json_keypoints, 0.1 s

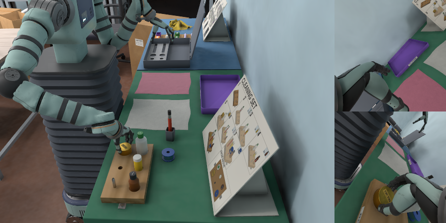R 269 -411 50, 1 0 -100, 39 92 1, 43, tips 13 12 104, 20 67 105, 6 67 105. L 373 156 255, 0 0 -100, -100 0 0, 81, tips 13 10 103, 18 -89 104, 3 -90 105. Base. Camera 522 -1268 763, -8 84 -54, 100 7 -4
{"right": {"points": [267.5, -411.9, 170.0, 257.0, -440.4, 49.7, 281.5, -382.5, 50.3], "thumb": [13.0, 11.9, 104.4], "index": [20.1, 67.5, 105.3], "middle": [5.7, 67.3, 105.1]}, "left": {"points": [373.4, 156.1, 374.9, 322.9, 156.3, 255.0, 423.5, 156.3, 254.8], "thumb": [12.7, 10.3, 103.3], "index": [17.8, -89.0, 104.3], "middle": [3.4, -89.5, 105.3]}, "base": [0.0, 0.0, 0.000]}

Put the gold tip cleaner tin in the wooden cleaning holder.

{"right": {"points": [267.5, -412.0, 165.3, 259.8, -433.7, 45.2, 278.5, -389.6, 45.5], "thumb": [13.8, 28.0, 101.4], "index": [19.0, 59.3, 104.4], "middle": [5.6, 58.2, 103.2]}, "left": {"points": [373.5, 156.1, 374.9, 322.9, 156.1, 255.1, 423.5, 156.1, 254.8]}}
